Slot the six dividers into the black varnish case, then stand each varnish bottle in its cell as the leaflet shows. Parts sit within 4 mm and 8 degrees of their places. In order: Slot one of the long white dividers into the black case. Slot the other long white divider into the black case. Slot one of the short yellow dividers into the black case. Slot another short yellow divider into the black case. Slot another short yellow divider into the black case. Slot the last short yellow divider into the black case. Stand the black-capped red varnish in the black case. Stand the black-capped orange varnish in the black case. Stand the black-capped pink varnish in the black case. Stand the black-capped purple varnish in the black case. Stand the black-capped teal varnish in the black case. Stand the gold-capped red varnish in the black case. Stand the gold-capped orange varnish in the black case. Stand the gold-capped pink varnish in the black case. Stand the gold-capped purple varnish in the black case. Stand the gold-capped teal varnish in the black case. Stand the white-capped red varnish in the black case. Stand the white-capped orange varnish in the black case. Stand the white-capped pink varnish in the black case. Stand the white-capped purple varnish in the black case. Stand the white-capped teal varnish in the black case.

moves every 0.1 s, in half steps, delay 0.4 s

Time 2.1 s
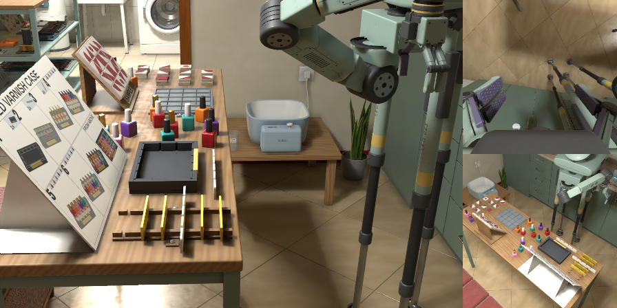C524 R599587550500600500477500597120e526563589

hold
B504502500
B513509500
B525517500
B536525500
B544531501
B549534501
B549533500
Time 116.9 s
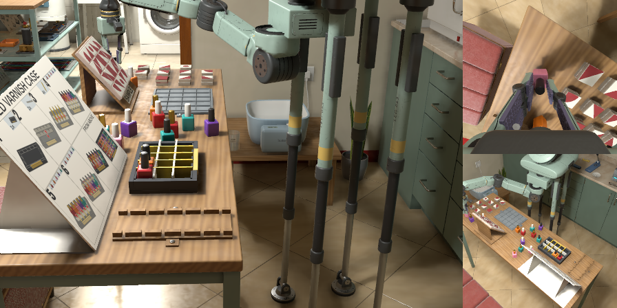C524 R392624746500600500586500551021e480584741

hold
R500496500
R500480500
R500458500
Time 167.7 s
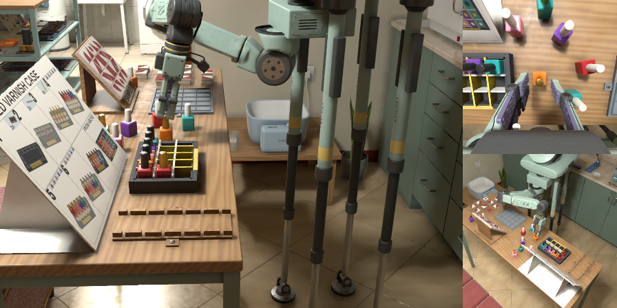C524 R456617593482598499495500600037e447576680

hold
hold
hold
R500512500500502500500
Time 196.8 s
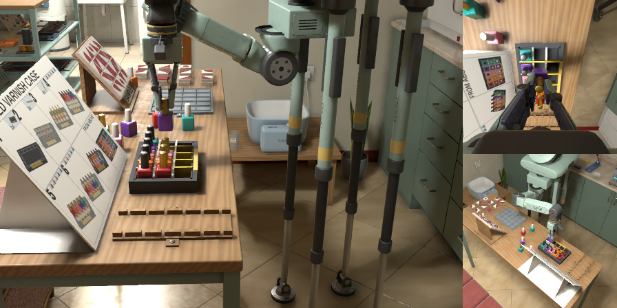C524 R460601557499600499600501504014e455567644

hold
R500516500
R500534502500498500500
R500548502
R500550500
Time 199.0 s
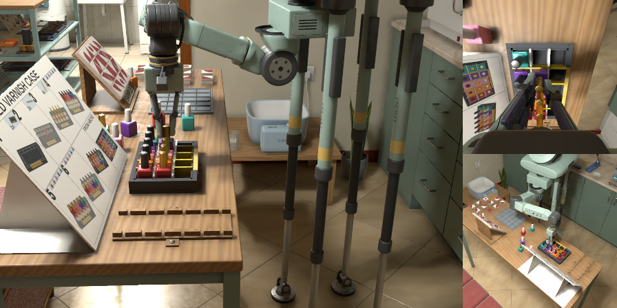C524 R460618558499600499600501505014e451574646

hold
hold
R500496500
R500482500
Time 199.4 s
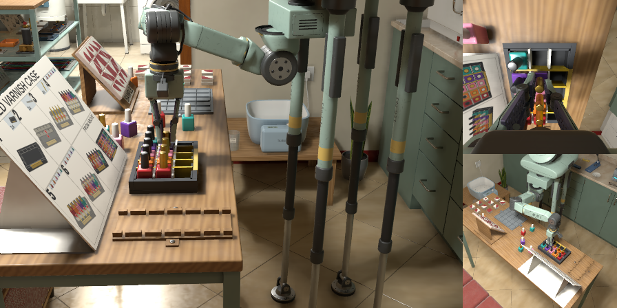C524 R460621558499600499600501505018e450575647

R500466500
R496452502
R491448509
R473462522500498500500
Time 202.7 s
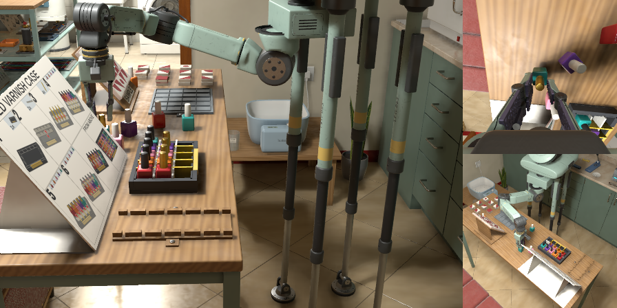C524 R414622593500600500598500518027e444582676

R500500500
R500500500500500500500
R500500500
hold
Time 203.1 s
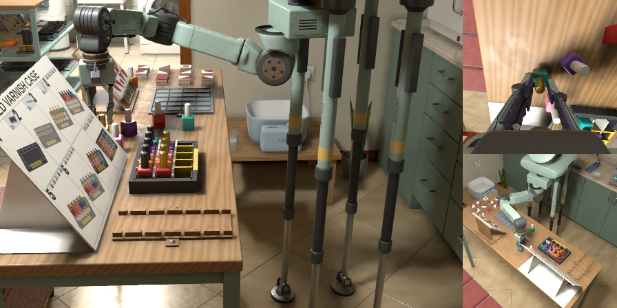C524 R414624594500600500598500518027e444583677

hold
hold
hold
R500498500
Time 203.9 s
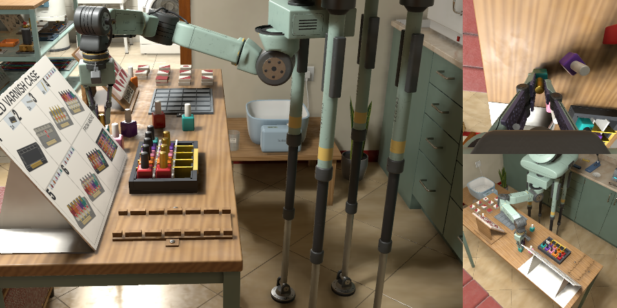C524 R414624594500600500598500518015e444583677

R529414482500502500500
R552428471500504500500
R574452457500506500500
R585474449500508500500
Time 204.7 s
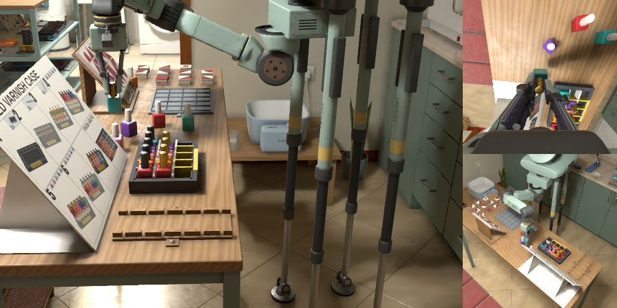C524 R427600586500600499599500514015e448571670

R583492451500506498500
R568496460500504500500
R543506475498504500500
R521516489
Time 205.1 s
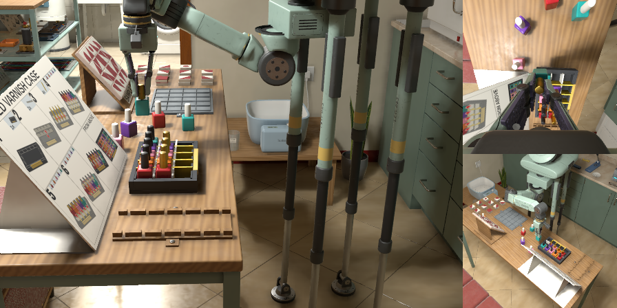C524 R446598575500600500600500508015e451566662

R508518496
R502514498
R500508500
R498504500
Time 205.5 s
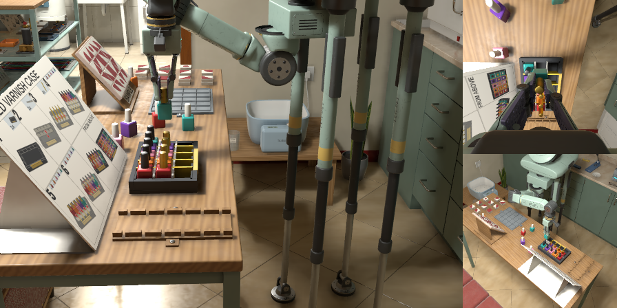C524 R459599568499600500600501505015e454564654

R498502500
hold
hold
hold
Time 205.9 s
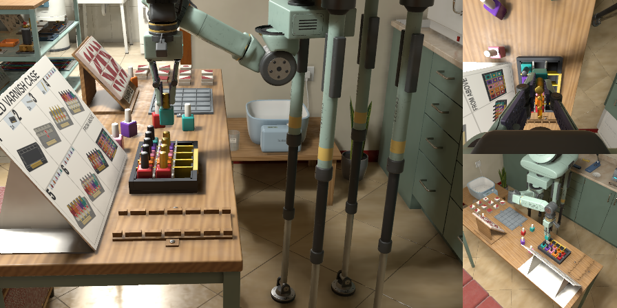C524 R459601567500600499600500505015e453565654

R500516500
R500532500
R500548502502500498500
R502552502
R500544500
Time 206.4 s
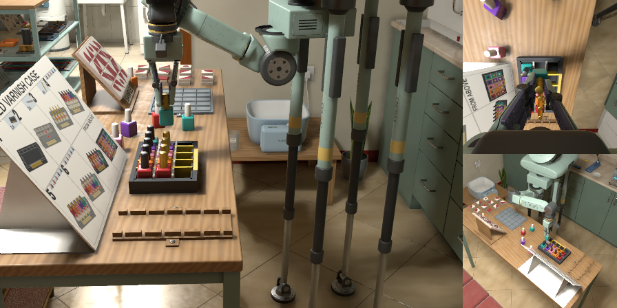C524 R459602567500600499600500505015e453565654

R500534500
R500528498
R502532498
R500532500
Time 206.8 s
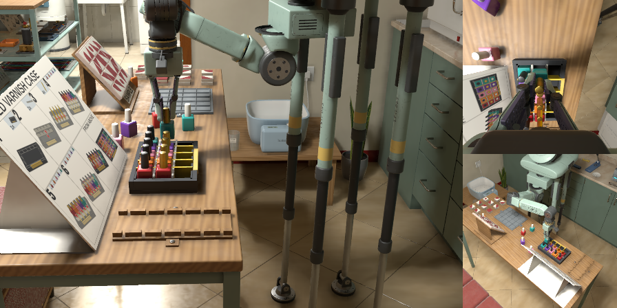C524 R459612567501600500600499505015e451569655

R500526502
R500514502
R500504500
hold
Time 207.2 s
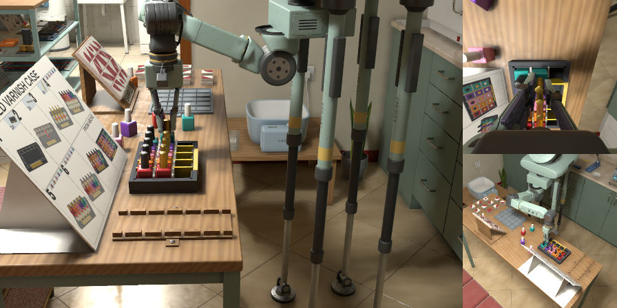C524 R459619567501600500600499505015e449572655

hold
R500500500500500500512
hold
hold
hold
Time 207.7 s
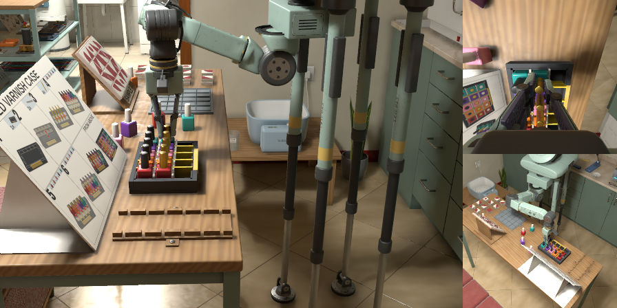C524 R459621567501600500600499505015e448574656

R500490500
R500474500
R498456506
R495444518500498500500
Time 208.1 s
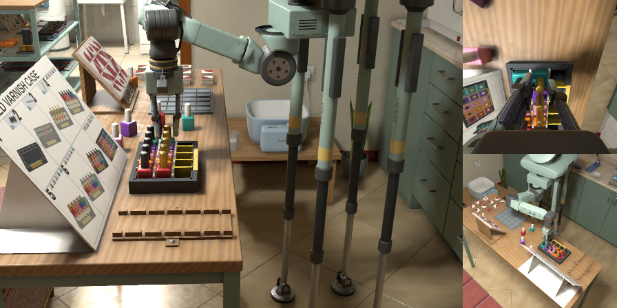C524 R459621567501600500600499505027e448574656

R491454543500494500500
R484474569500490500500e492500563
R479492589500488500500
R476500600500488500500
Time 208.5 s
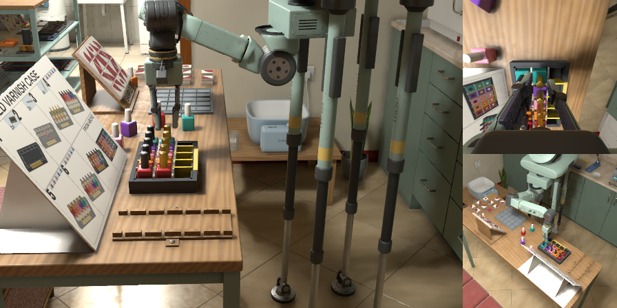C524 R459615568501600500600499505027e449571656

R476502604500488500500
R474502606502486500500
R476502604502486500500
R476502604502486500500
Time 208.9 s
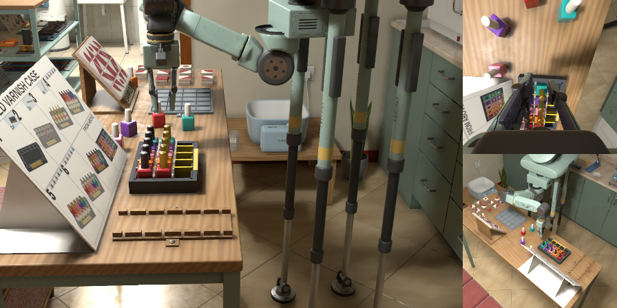C524 R456610583500600500599500512027e448570668

R478502596502488498500
R481502581502490498500e527508577
R486508561502492500500e530492560
R492516535e518496537
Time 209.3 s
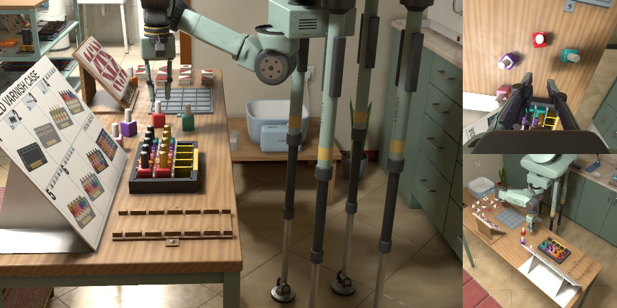C524 R451610605499600499598501522027e449574690

R497520514500498500500
R498516504
hold
R500502500
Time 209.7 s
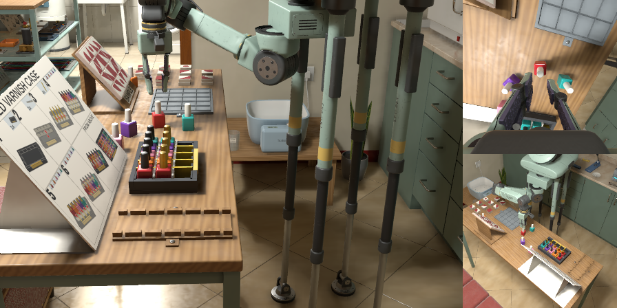C524 R447611621500600500596500528027e454576706

hold
hold
hold
R500512500
R502524500
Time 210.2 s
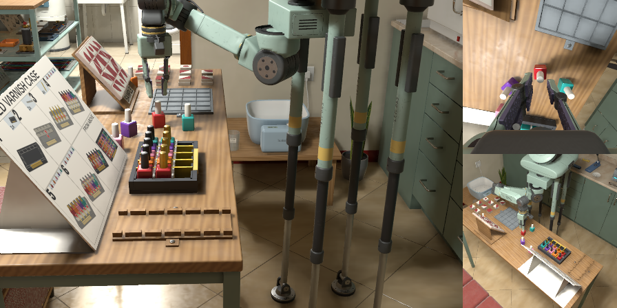C524 R447614622500600500596500529027e455578709

R502536500
R500536500
R498532500
R500524500
R500516500
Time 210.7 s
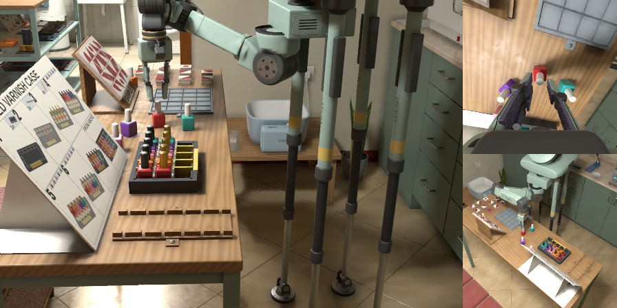C524 R447617622500600500596500529027e455579709

hold
R500502500
R500500500500500500480
hold
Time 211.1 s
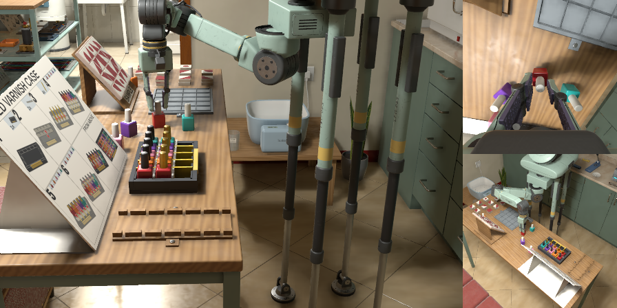C524 R447623622500600500596500529027e454582710

hold
hold
hold
hold
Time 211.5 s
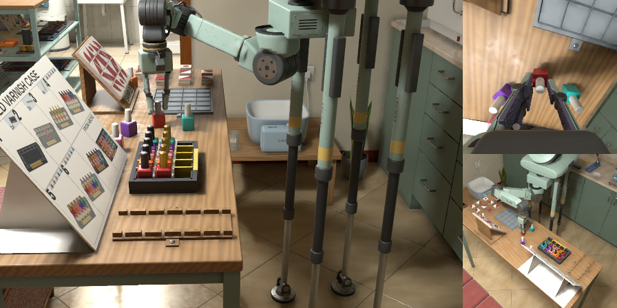C524 R447624622500600500596500529026e454582710

hold
hold
R500496500
R500480500
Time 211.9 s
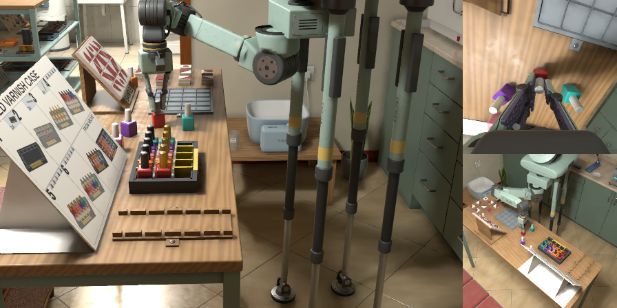C524 R447624622500600500596500529015e454582710

R502456498
R503428490
R507410478500502500500
R513416449502504500500
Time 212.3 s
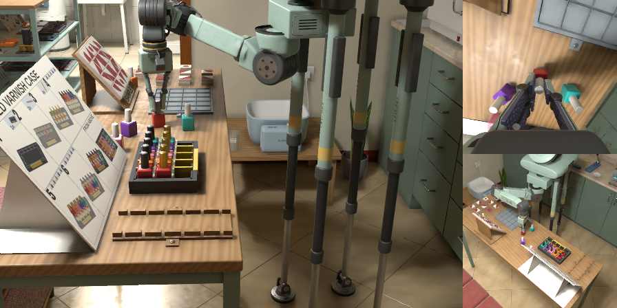C524 R447623622500600500596500529015e454582710

R519434421502506500500
R524460398500508500500
R527482390498508500500
R529494390498508500500
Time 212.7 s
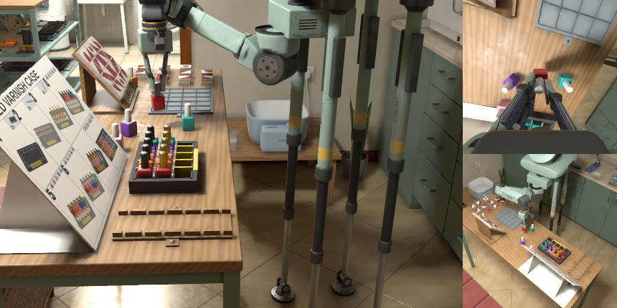C524 R448608619500600499596500528015e455575706

R529496390498508502500e489494392
R529496388498508502500e489510384
R529498386500508500500
R529498386500510500500
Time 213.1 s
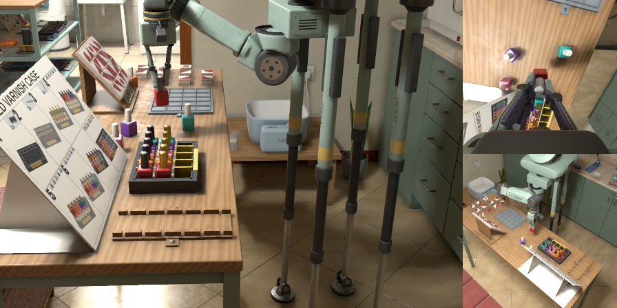C524 R453600597501600500597499523015e453565686

R529496386498510502500
R529496388498508502500
R529498386498508500500
R527498386498508500500
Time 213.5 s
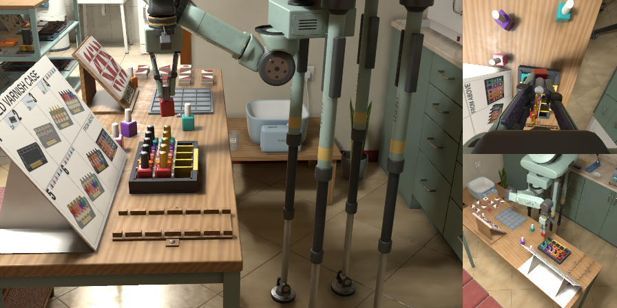C524 R459599574501600501599499517015e452565662

R527498388498508502500
R526500398498508502500
R523502412498506502500
R513510443498504502500
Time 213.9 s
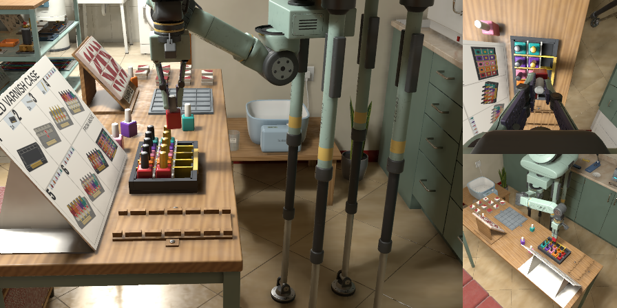C524 R466598550501600501599499511015e459564638

R506520470
R499522490
R500516496
R500508498
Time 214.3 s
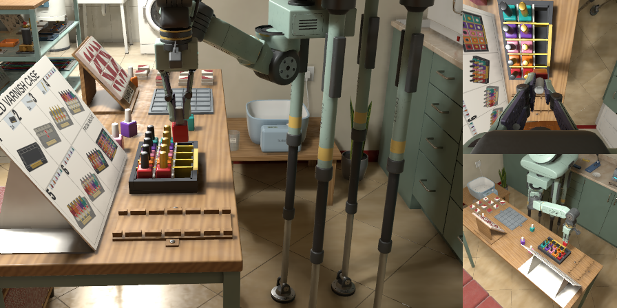C524 R471597530501600501600499506015e471566616

R500504500
hold
hold
hold
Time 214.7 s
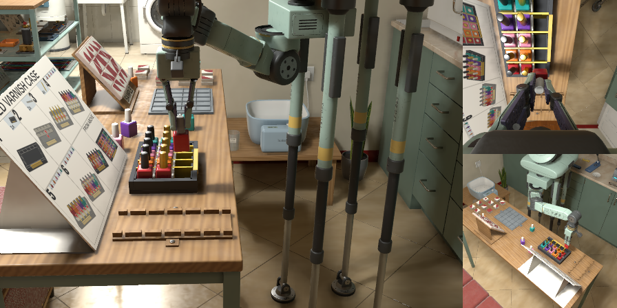C524 R471601528500600500600500505015e473568613

R500516500500502500500
R502534500500502502500
R500550500
R500552500
R500546502
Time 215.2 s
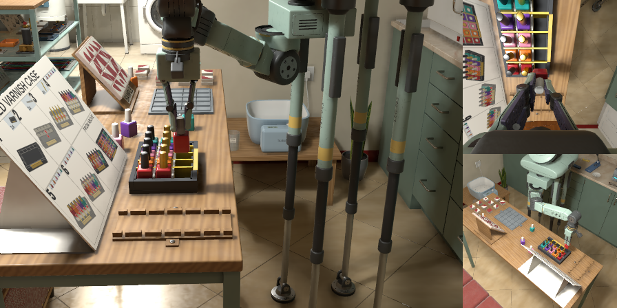C524 R471601528500600500600500505015e473568613

R500534502
R498528500
R498532500
R498532500
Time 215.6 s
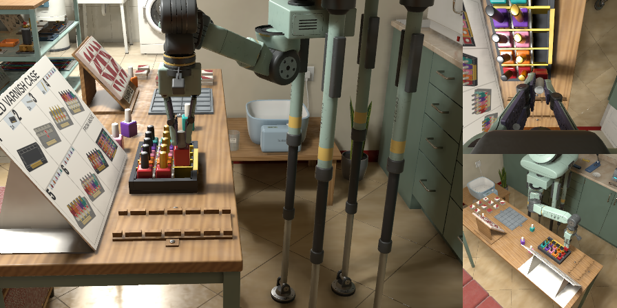C524 R472610528499600500600501505015e469571615

R502526500
R502514500
hold
hold
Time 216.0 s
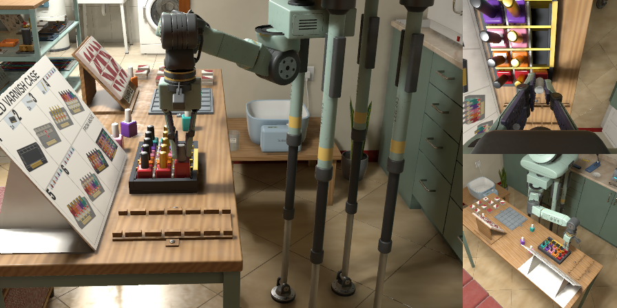C524 R471618528499600500600501504015e467574616

R500502500500500500512
hold
R500502500
hold
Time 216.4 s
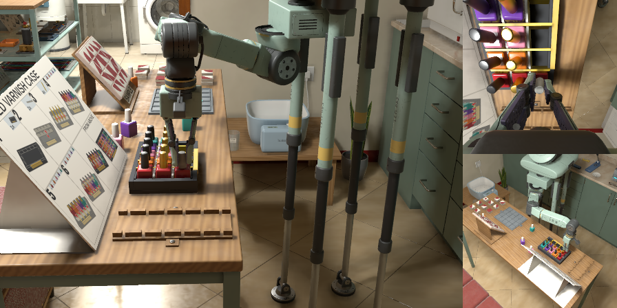C524 R472621528499600500600501504015e465576616

R500490500
R500470500
R496452508
R491444525500502500500
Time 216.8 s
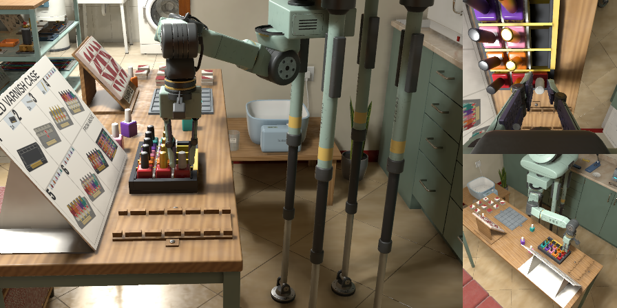C524 R472621528499600500600501504027e465576617

R483454549500506500500
R477474576500508500500
R470492596500508500500
R466498604500508498500
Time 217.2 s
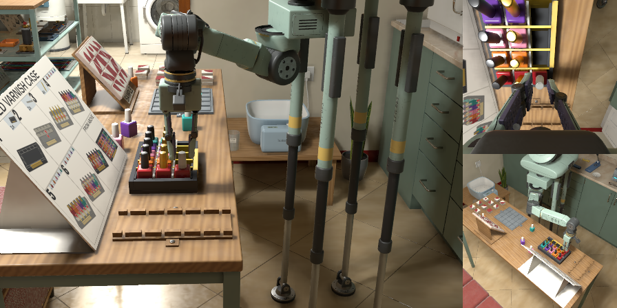C524 R471616528499600500600501505027e466574617

R465500608502510498500
R465500608502510498500
R465502608502508498500
R465502610502508500500e468524602
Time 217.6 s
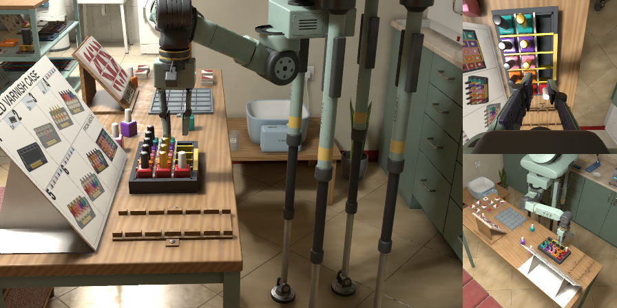C524 R467610543498600499600502500027e459568631

R467500608502510500500e472532598
R464502606502510498500
R465500608502510498500
R466500606502508498500
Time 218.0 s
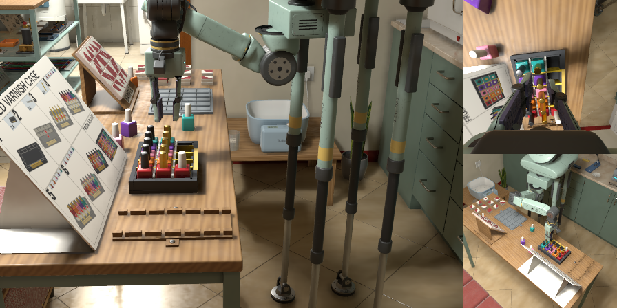C524 R459610566499600499600501493027e452567655

R465500608502508500500
R465502608502510500500e524502605
R465502608500510498500
R465500610500510498500
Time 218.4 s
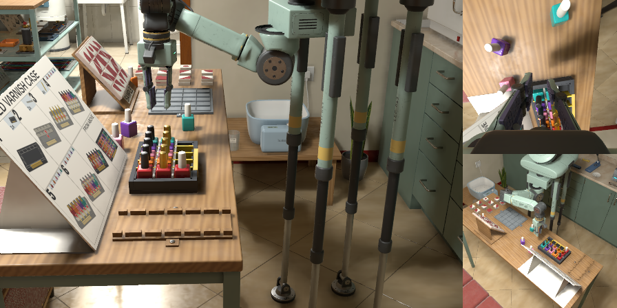C524 R452610589499600499599501486027e448571676

R465500610502508500500
R466502606502508500500
R466502606502510500500
R465500608502510500500e551506577
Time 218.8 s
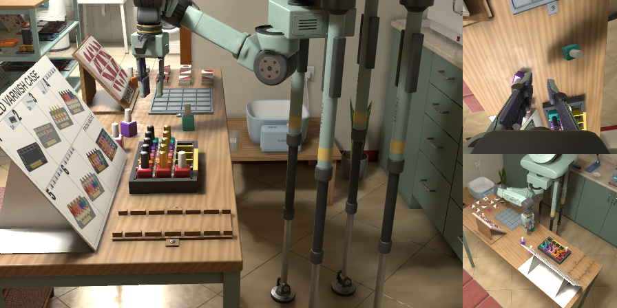C524 R445610611499600499598501479027e452573699

R466500606502508500500e563488572
R466500606502508500500e568480566
R466500604500510500500
R465500608500510500500
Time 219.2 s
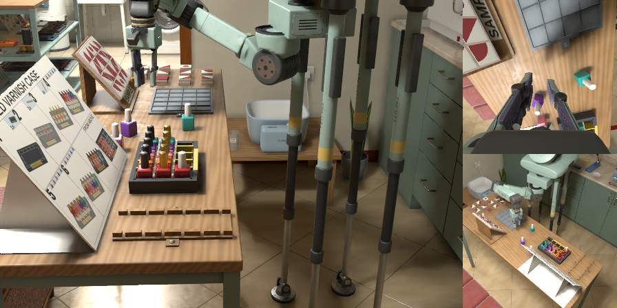C524 R437610635499600499596501473027e460578718

R465502608500510500500e553502545
R465502608502510500500e556486537
R467500608502510500500e550492531
R467500608502508500500
